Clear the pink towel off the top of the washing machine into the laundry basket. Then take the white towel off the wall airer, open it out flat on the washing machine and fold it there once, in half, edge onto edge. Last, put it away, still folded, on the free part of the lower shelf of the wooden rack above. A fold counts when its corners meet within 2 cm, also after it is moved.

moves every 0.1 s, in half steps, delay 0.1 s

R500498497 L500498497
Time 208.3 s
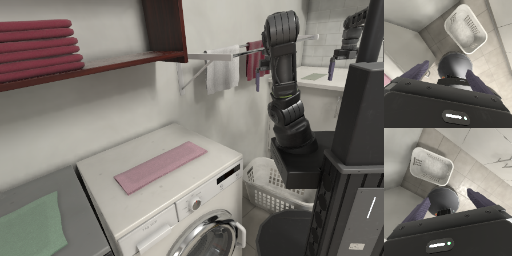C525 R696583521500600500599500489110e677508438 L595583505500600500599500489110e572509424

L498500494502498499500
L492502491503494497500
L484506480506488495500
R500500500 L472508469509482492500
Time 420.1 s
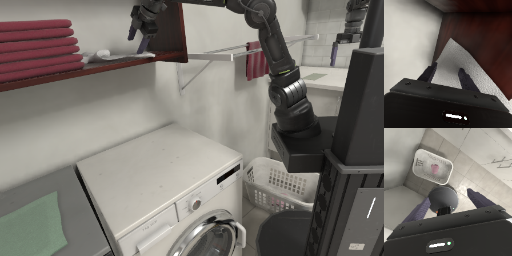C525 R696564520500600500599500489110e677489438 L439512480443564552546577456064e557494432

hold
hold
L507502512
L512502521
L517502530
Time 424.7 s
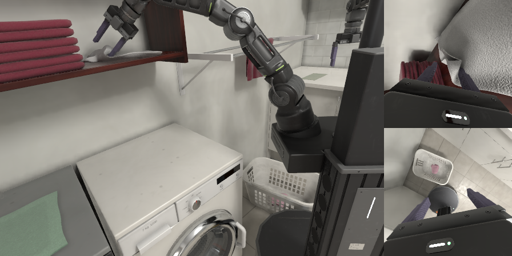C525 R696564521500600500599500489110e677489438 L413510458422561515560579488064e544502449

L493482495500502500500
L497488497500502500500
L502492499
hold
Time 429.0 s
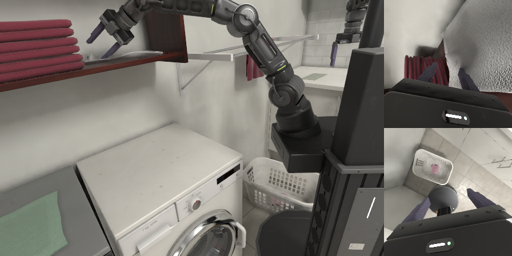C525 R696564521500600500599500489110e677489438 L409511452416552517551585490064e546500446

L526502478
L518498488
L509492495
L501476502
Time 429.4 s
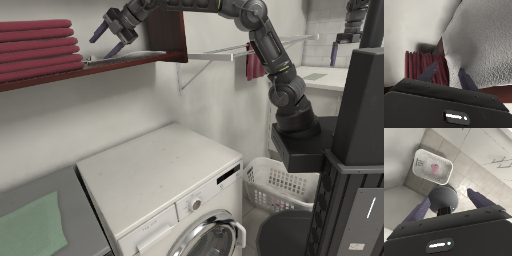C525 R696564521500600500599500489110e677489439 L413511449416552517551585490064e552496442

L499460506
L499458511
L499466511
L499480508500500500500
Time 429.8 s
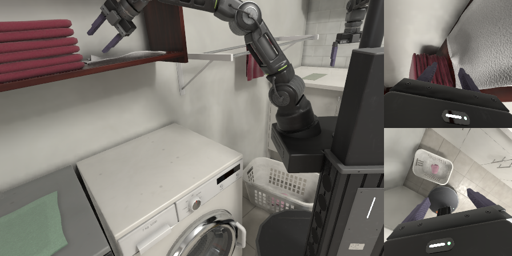C525 R696564521500600500599500489110e677489438 L412503451417553517552585490064e548499445

hold
hold
hold
L506494501503498500500
L508490504508498501500
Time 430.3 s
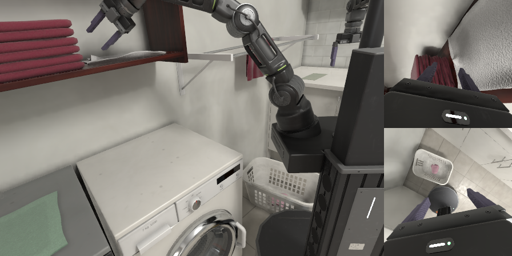C525 R696564521500600500599500489110e677489438 L412502452417553517552585490064e546500446

L511484507516496500500
L513478510522494498500
L517474514527494498500
L518470516533494499500
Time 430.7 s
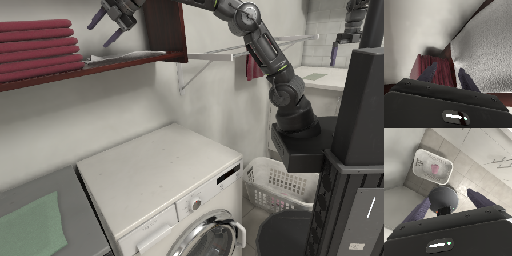C525 R696564521500600500599500489110e677489438 L414498454416551520553585503064e549498444

L521468516534492498500
L521472516532492497500
L518474516532492497500
L515476519532492495496
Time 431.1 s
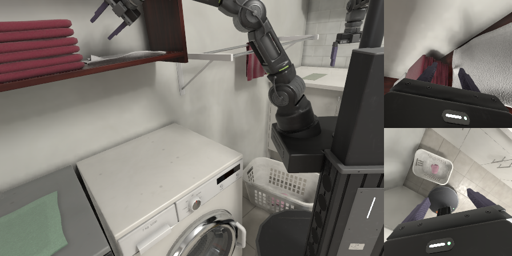C525 R696564521500600500599500489110e677489438 L418493457416547527553581525064e552496442

L512484518531492490500
L511490520532492489494
L509492521532494489500
L509492521530494489500
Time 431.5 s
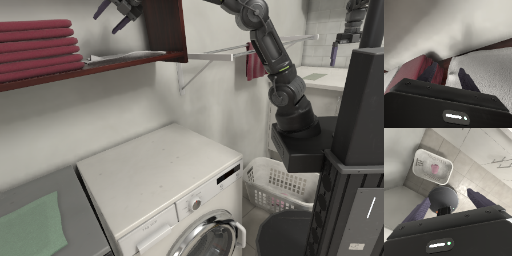C525 R696564521500600500599500489110e677489438 L420490462417545533555569547064e553496441

L508492519530494486497
L508494519531494487495
L508494519531492487500
L509492521531492487500
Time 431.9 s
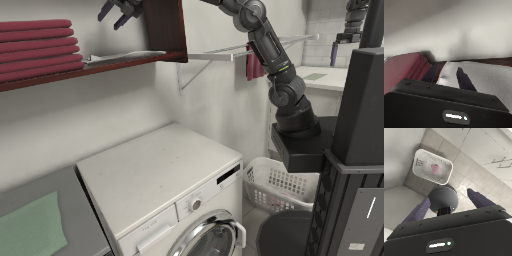C525 R696564521500600500599500489110e677489438 L421489466419544539558550564053e551497442

L509492521530494489500
L508492519531494487495
L508492519531494487500
L506492521530494489500
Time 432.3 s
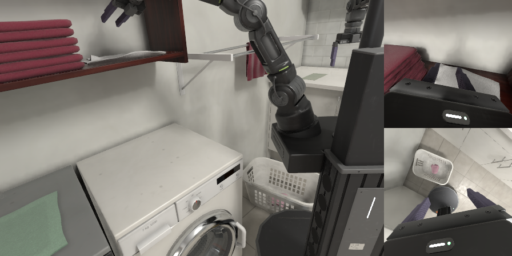C525 R696564521500600500599500489110e677489438 L422487471421542545558527577048e552497442

L508492519528494490500
L507494515524494491500
L506494508515496493500
L505496503509498495497
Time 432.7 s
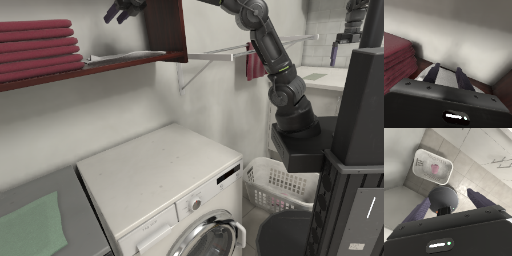C525 R696564521500600500599500489110e677489438 L423486476422538550555505583048e553496441

L504498502
hold
hold
hold
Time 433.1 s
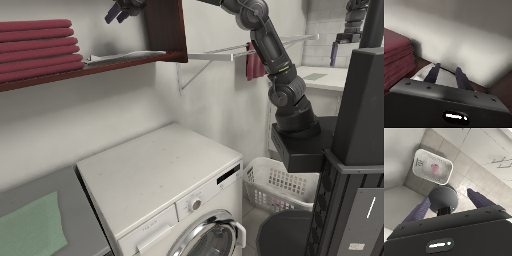C525 R696564521500600500599500489110e677489438 L423486476422538550555500584045e553496441

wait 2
L503498497507498496500
L503500497515492490496
L500504497523486481500
L502508499534480475492
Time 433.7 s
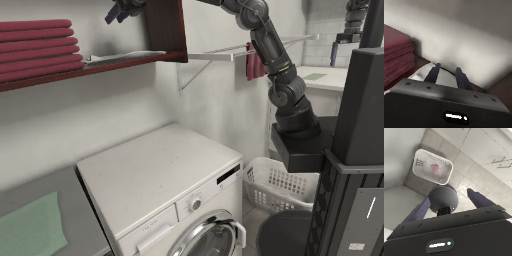C525 R696564521500600500599500489110e677489438 L423486476422538550552493585045e553496441

L500512497542474469500
L502510496548472464495
L502512496549472462500
L500512497549472462496
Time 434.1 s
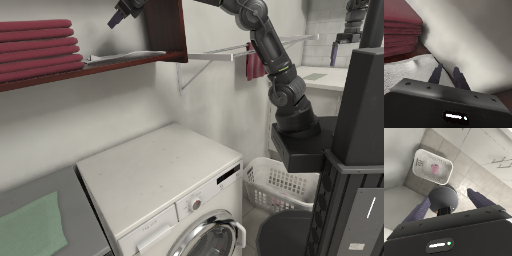C525 R696564521500600500599500489110e677489438 L423489476423541548530457585032e552496442

L500512497549470462500
L502512496548468464496
L503514497548468464500
L500516497546468465496
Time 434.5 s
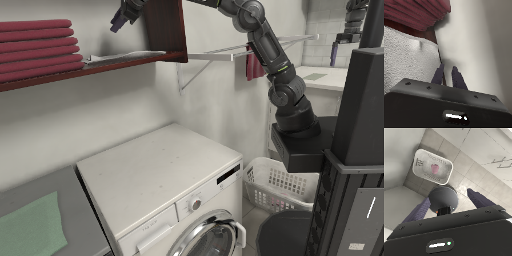C525 R696564521500600500599500489110e677489438 L422492476424545547495424565024e551497443

L500516497546466465500
L502516496546466465496
L502514496546466465500
L500514497546466465497
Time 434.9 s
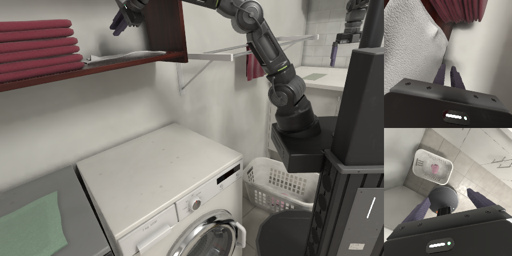C525 R696564521500600500599500489110e677489438 L422496475426550545459413529016e550498444

L500516497546464468500
L500516497546464468497
L502514496546464468500
L501516494546462468500
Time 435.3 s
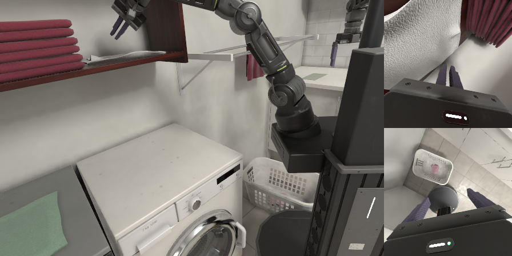C525 R696564521500600500599500489110e677489438 L422500475427553543436425484010e548499446

L500518497544462469500
L500516497543462467497
L500514497540466470500
L500512497535470477500
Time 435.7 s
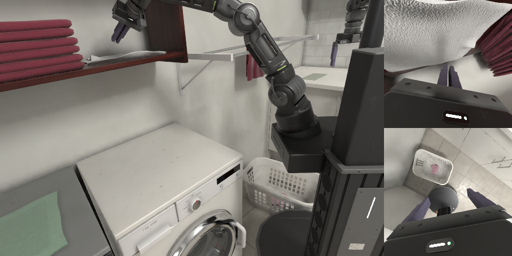C525 R696564521500600500599500489110e677489438 L421504475429557541431455443005e547500447

L503508497524478483500
L503502497515486490500
L502500499506494495500
hold
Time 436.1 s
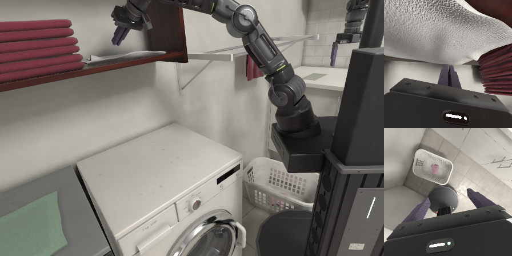C525 R696564521500600500599500489110e677489438 L421506474430559540438478424005e546501448

L503498497500500500500
hold
hold
L495498491504496502500
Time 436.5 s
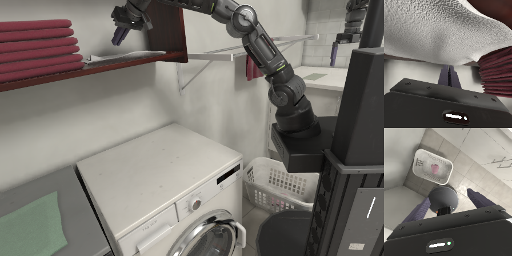C525 R696564521500600500599500489110e677489438 L421507474430559540438479424005e546500448

L488500482508488501500
L480500470511480501500
L473498460515474503500
L468498454518470503500
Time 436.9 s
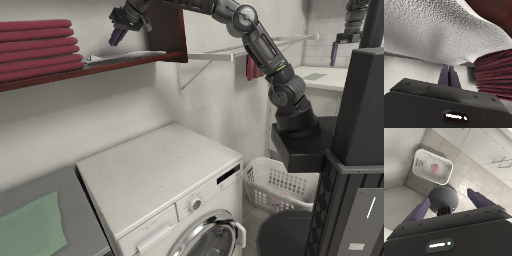C525 R696564521500600500599500489110e677489438 L418507471426557537445483418005e546500448

L465498454518468503500
L462504456515470503500
L460506460514474504500
L461508468511478504500
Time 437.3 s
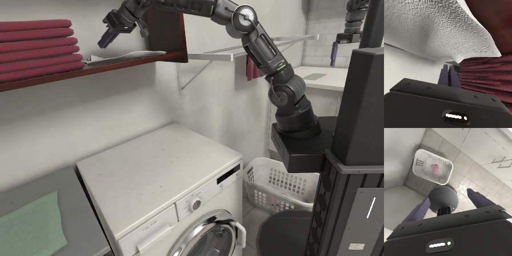C525 R696564521500600500599500489110e677489438 L410507461418551526466494406005e545501449

L461512475508480504500
L470514486505488503500
L481514495503494503500
L487512503
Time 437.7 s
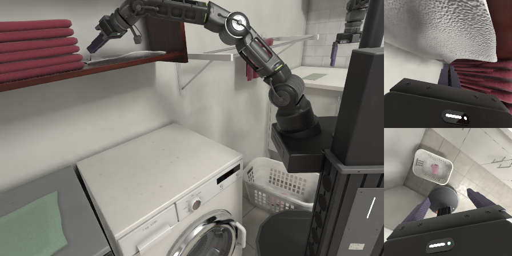C525 R696564521500600500599500489110e677489438 L401511456414548518479500402005e540506452

L489514506
L491516508
L492514506
L491512508
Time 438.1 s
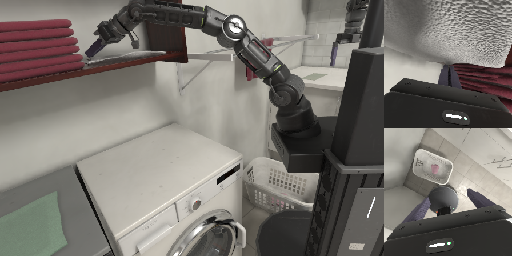C525 R696564521500600500599500489110e677489438 L398514457413547517480500402005e537508453

L489508509500500500497
L489502512
L487500513
L489498514501500502509
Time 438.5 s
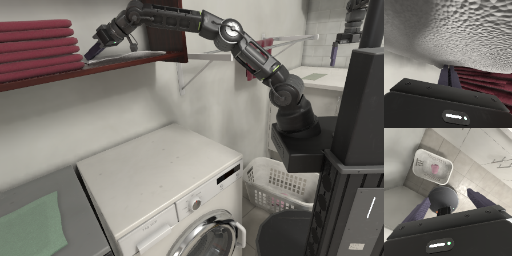C525 R696564521500600500599500489110e677489438 L395516460413547517480500402005e533512454

L490498513
L492498509500500500500
L497500505
L500500503
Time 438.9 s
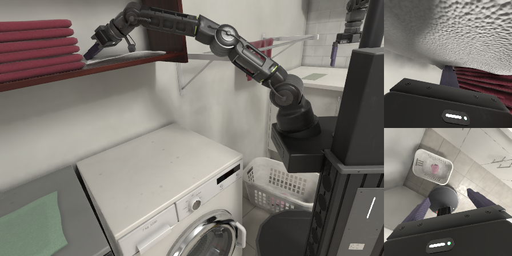C525 R696564521500600500599500489110e677489438 L392517463413547517481500402000e530515454

hold
hold
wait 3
L500496503501500502500
L497496505501500504500
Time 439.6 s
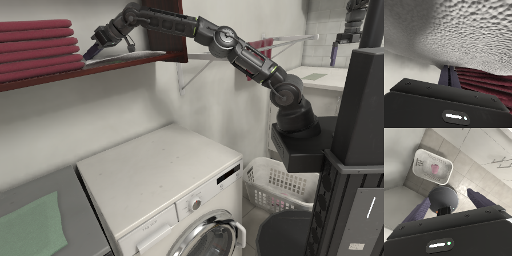C525 R696564521500600500599500489110e677489438 L392517463413547517481500402004e530516454

L492498512502502506500
L491498518502502506500
L490498519501502507500
L488498520501504507500
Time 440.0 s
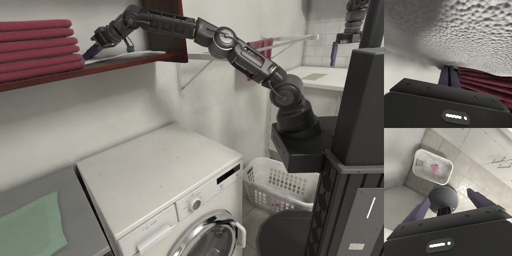C525 R696564521500600500599500489110e677489438 L390517467412543519480500402004e529517455

L488498520502504506500
L490498516502502506500
L493498514502502506500
L496498511
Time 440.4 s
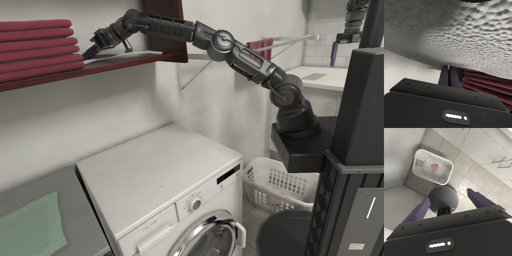C525 R696564521500600500599500489110e677489438 L387516470410539521478500403004e528519455

L498498504
hold
hold
hold
L506492498500500503500
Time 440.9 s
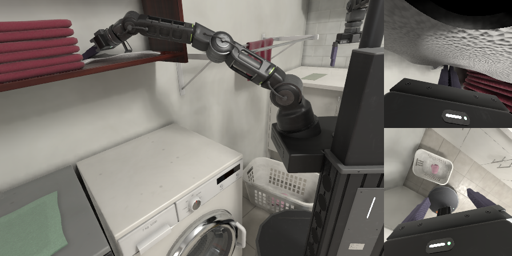C525 R696564521500600500599500489110e677489438 L386517472410538522477501403004e527520455

L512484495500500503504
L522478489
L529474482499500498506
L536474465498502494500
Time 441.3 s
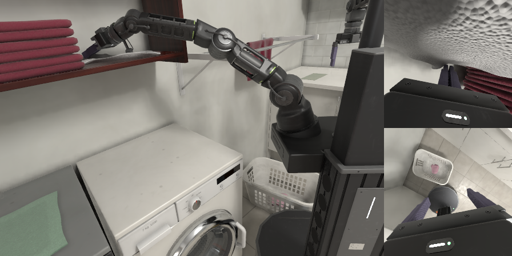C525 R696564521500600500599500489110e677489438 L388514471409537522477500403004e530516456

L542478450495504488510
L544488443495506484500
L540498441496506483500
L534508444496506483500
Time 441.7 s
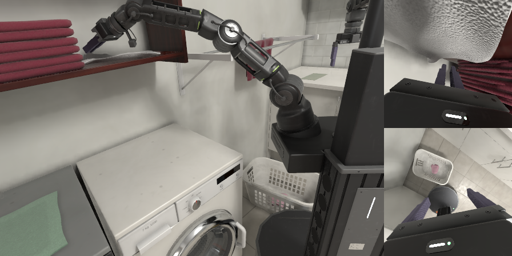C525 R696564521500600500599500489110e677489439 L396510462413544523474499403014e534511452

L528516452496506485500
L519520466497502490500
L512520480498500494503
L508520488
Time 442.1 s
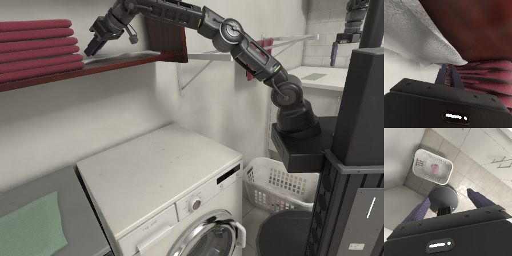C525 R696564520500600500599500489110e677489438 L402513452419554524471500404014e533510447

L506516492500500497500
L508510491
L510506490
L513500484500500500497
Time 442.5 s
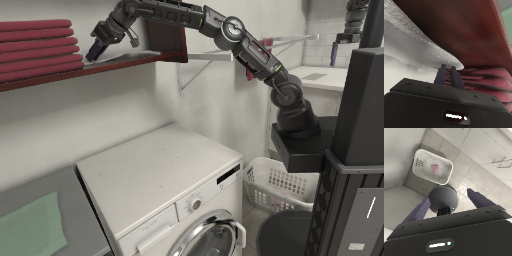C525 R696564521500600500599500489110e677489438 L403517450420555524471500404017e535509447

L516498479
L519500476
L522500477500500500509
L521500475
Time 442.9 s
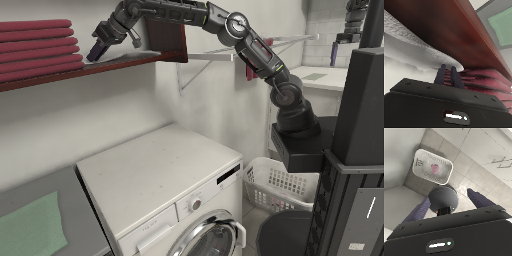C525 R696564521500600500599500489110e677489438 L406517446420555525471500404014e539505446

L521498475
L521498475
L521498475
L518494480
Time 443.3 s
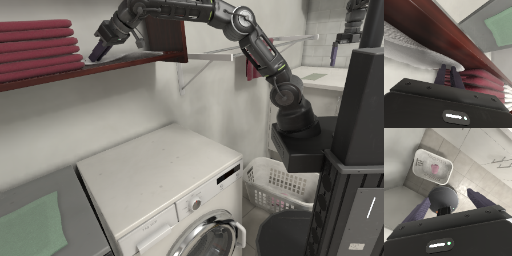C525 R696564521500600500599500489110e677489438 L410517440420555525470500404016e544501444

L515486490
L514472504497504500500
L511460520494510499497
L511458535492514499500
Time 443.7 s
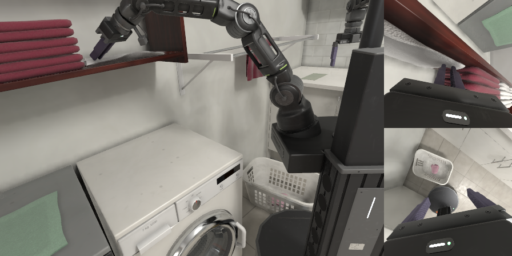C525 R696564520500600500599500489110e677489438 L413513439421556526468499405016e544501443

L512464550490516500495
L515476565490520503500
L517488581490522503495
L518494589490522503500
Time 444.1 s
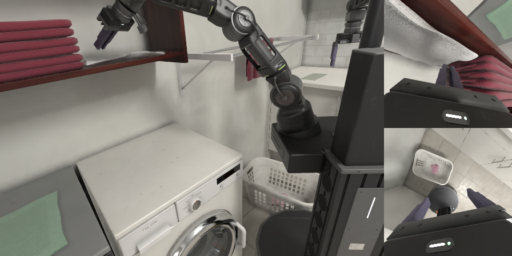C525 R696564521500600500599500489110e677489438 L416507452424557532456491411007e543502445

L517496584490520503500
L515496565493516504500
L511496545494512502500
L506498521
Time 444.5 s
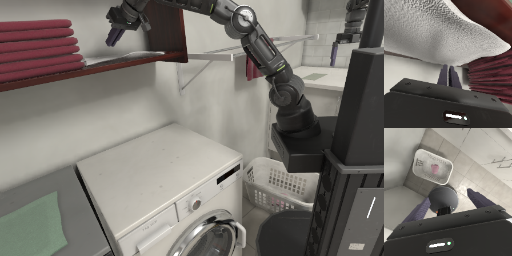C525 R696564521500600500599500489110e677489438 L418507468428558537445484418006e545501447

L504498505500502500504
L503498497500500500504
L503498497500500500504
L503498497501500502504
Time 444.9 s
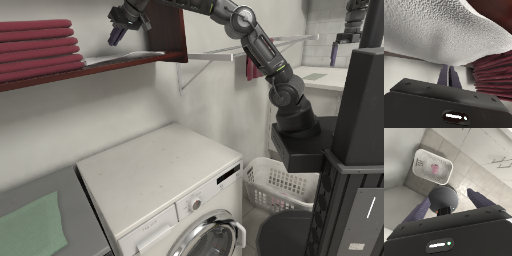C525 R696564521500600500599500489110e677489438 L419506470428559538443483420006e545501447

L503498497501500502504
L503498497500500500497
hold
L503498500
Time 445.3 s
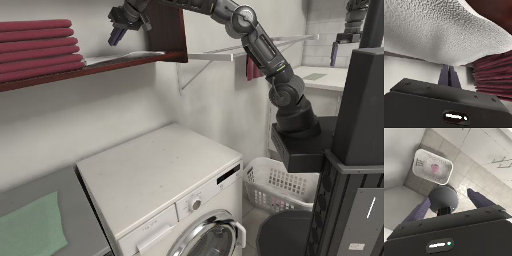C525 R696564521500600500599500489110e677489438 L419507470428558538443483420004e545501447

hold
hold
hold
L496498495503498500500
L488500492507494499500
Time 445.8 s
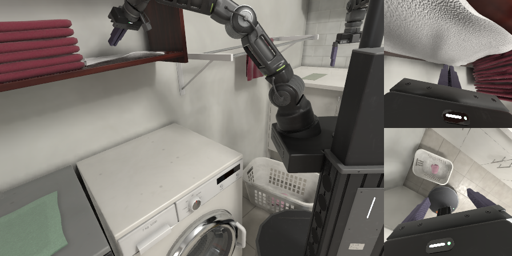C525 R696564521500600500599500489110e677489438 L419506470428558538443483419004e545501447

L476502489513490500500
L465504485520484502500
L455504480524480501500
L449504479527478501500
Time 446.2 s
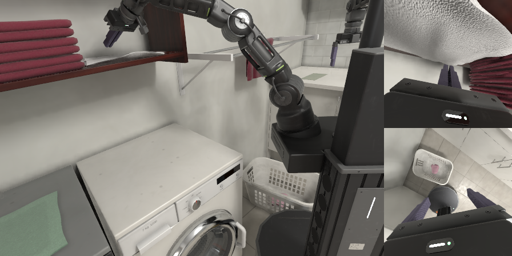C525 R696564521500600500599500489110e677489438 L413507468425555538450491414004e542503448

L445506477527478501500
L448506478527478501500
L454504478525478503500
L462502482520482502500
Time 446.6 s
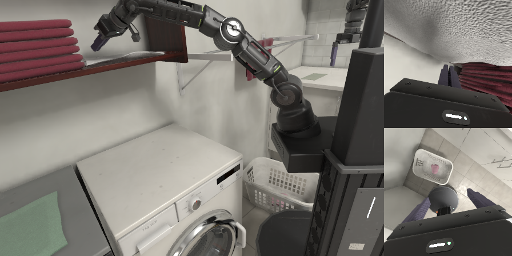C525 R696564521500600500599500489110e677489438 L401509464419547535465509407004e534510448

L474500487514488501500
L482500491510492502500
hold
hold
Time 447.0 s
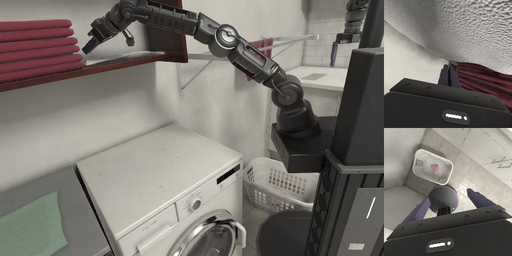C525 R696564521500600500599500489110e677489438 L394510461415542532475520405004e529515447

hold
hold
L502500512497502503500
L502500527494502505500
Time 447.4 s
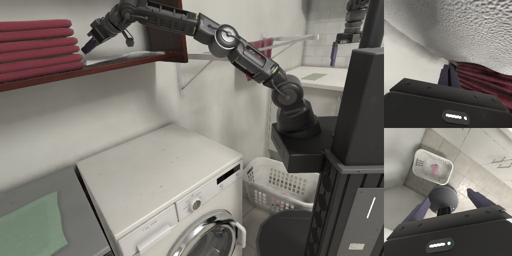C525 R696564521500600500599500489110e677489438 L394510461415542532475521405004e529515447

L500500544489504509500
L502500556486506511500e509494534
L502500556486506511500
L500504554488506510500
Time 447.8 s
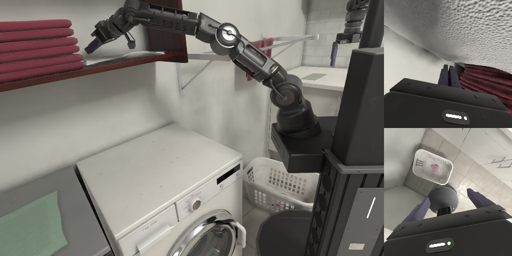C525 R696564521500600500599500489110e677489438 L393511470414539532471512405004e532513452

L499510542491506508500
L498514533492504506500
L499516524494502505500
L498514517497502503500
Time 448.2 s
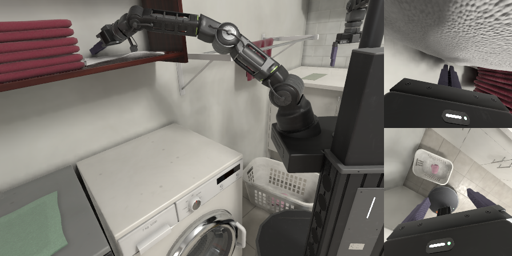C525 R696564521500600500599500489110e677489438 L393513481413536532466502406004e533513457

L499512508
L500510500
L499504496
L498500494
